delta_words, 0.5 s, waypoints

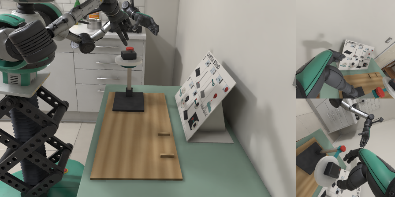R -84 274 1099, 45 89 3, -9 1 100, 61, tips 15 9 124, 24 85 125, 6 85 125, -10 40 66, -22 39 60. L 1 292 1430, 1 46 -89, -100 -5 -3, 96, tips 15 12 123, 21 -106 124, 4 -106 125, -13 -107 122, -28 -104 102. Base. Camera 622, 2 44 90, 100 -5 0

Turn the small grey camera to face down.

R right 6 down 29 tipaway 2 ccw 12 tipright 1 open 1t500500500i500500500m500500500r500500500l500500500 L right 0 B500500500
